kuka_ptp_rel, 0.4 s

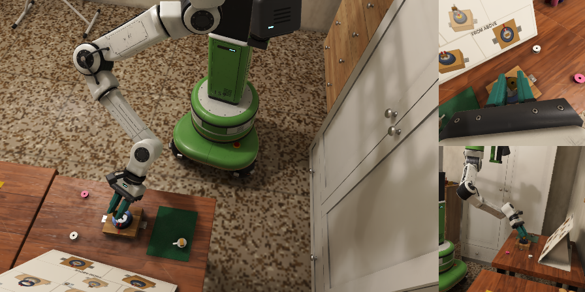R joints 66 69 -132 113 -6 -67 -74, 849 -96 92, 74 -22 -64, -28 -96 0, 23. Torso joints 511. Base. Camera 1076 277 1062, -51 -12 -85, -32 95 5

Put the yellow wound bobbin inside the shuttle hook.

PTP_REL {A1 -0.73, A2 -0.75, A3 -0.25, A4 -0.43, A5 -0.52, A6 -0.38, A7 0.20}
GRIP(0.0)
